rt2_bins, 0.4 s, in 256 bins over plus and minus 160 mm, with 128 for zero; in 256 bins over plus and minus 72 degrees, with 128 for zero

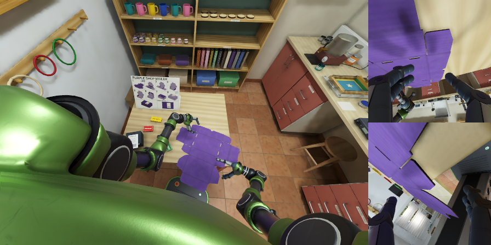R 347 -166 818, -20 78 -59, -54 -59 -60, 126, tips 0 -75 146, 12 74 147, -12 74 147. L 571 115 872, 6 -63 -77, 97 -15 19, 61, tips 0 40 145, 12 -38 147, -12 -38 147. Base. Camera 96 24 1771, 46 19 -86, 38 -93 0

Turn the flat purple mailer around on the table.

0 128 149 127 127 128 127 0 128 128 128 128 128 128 128 128 128 131 112 100 120 140 143 132 128 128 128 128 128 128 128 128 128 128 128 128
